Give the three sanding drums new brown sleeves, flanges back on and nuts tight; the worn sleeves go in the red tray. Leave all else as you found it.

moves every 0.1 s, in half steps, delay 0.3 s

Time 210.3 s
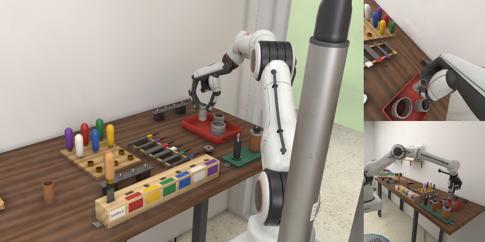C524 R525650626498600501415498552023t522544676i534588678m509588677r486561579l469559572e557571510

R500524498
R499512496
R499504496
R500500498
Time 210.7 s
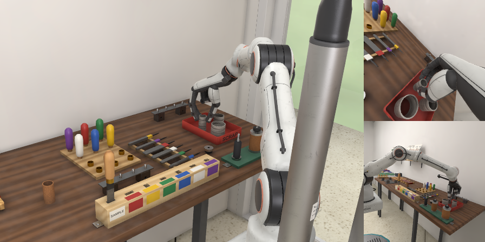C524 R525660626498600501415498552023t522544676i534588678m509588677r486561579l469559572e557573512

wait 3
Rt501504499i499497499m500498499
Rt500501500i500500501m500499500
Rt500499500i500501500m500501500
R499496496t500499500i500502500m500502500
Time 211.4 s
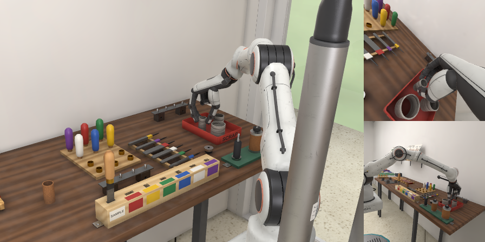C524 R525661626498600501415498552023t522544676i534588678m509588677r486561579l469559572e557573512

R501488496t500498500i500502499m500503500
R500476498t500497500i500503500m500503500
R500458500t500495500i500506500m500505500r500498505l500500503
R499446496t500497500l500498505
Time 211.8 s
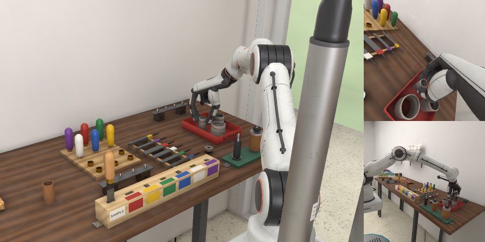C524 R525661626498600501415498552026t522542676i534589679m509589677r486561579l469559572e557573512

R492432489r500498509l501497508
R483426481r500498507l501498506
R465432461t500499500r500501505l500501504
R450448441500502500500r500500503l500500502
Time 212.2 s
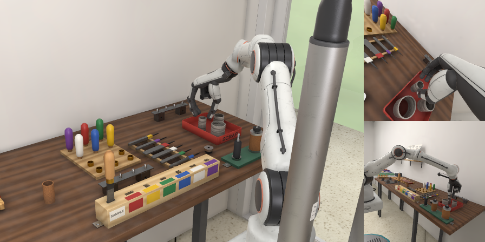C524 R525654626498600501415498552036t522538676i534595678m509595677r486559583l469558575e557571511

R437468427r500500503l500500502
R432486420498502500500l501499503
R430496418498504500500r500499502l501499502
R430498420
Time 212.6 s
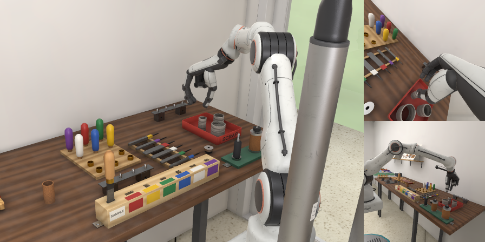C524 R518640618498600502415497553037t522537676i534596678m509595677r486559591l469557582e554562502

R428496419500502500500
R430498418
R430496418498502500500
R430496420498502500500
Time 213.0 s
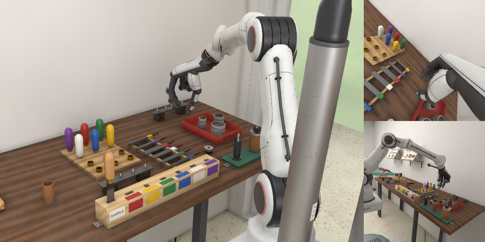C524 R503639601498600502416497555037t522537676i534596678m509595677r486557594l470555585e550551487

R430498420498502500500
R430498420
R432498420500502502500
R430498418500502502500
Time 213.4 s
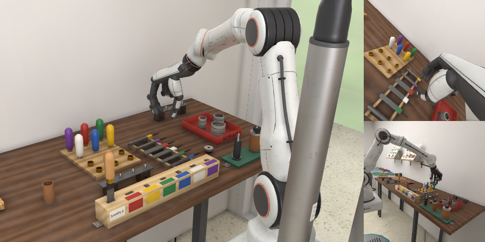C524 R487639584499600502417498556037t522537676i534596678m509595677r486557594l470555585e547544474

R432498420498502500500
R430496420498502500500
R430498418
R432498420500502502500
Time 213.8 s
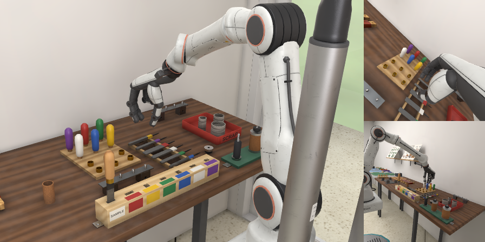C524 R471639567498600502418497558037t522537676i534596678m509595677r486557594l470555585e546541464

R430498420498504502500
R430496420
R430498418498502500500
R432500420
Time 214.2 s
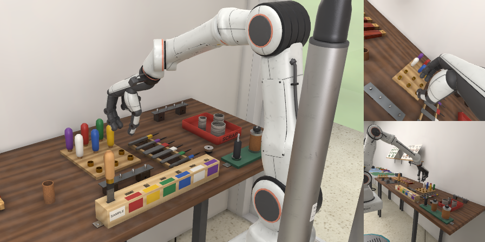C524 R456639550499600502420498559037t522537676i534596678m509595677r486557594l470555585e545539456

R430498420498502502500
R430498420498502502500
R432498420498504500500
R432500420
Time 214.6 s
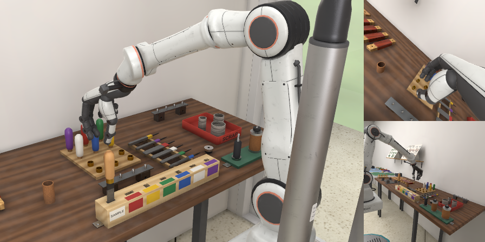C524 R440639532499600502421498561037t522537676i534596678m509595677r486557594l470555585e543539452

R435504424500502502500
R445512434500502502500
R459522450
R472526464
